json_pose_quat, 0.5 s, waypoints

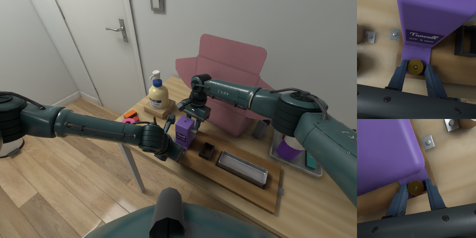R 558 -84 40, -15 13 -98, 68 73 -1, 34. L 442 -9 42, 38 -30 -87, -62 -79 0, 34. Base. Head -3 44. Camera 111 -4 536, 71 -4 -70, -5 -100 0
{"right": {"position": [0.558, -0.084, 0.040], "rotation": [0.092, -0.366, -0.926, -0.032], "gripper": 0.034}, "left": {"position": [0.442, -0.009, 0.042], "rotation": [0.083, 0.914, -0.317, 0.238], "gripper": 0.034}, "base": [0.000, 0.000, 0.000], "head": [-0.049, 0.773]}

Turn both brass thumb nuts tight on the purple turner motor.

{"right": {"position": [0.559, -0.083, 0.040], "rotation": [0.098, 0.013, -0.995, 0.005], "gripper": 0.000}, "left": {"position": [0.441, -0.011, 0.042], "rotation": [-0.010, 0.967, 0.044, 0.250], "gripper": 0.000}}
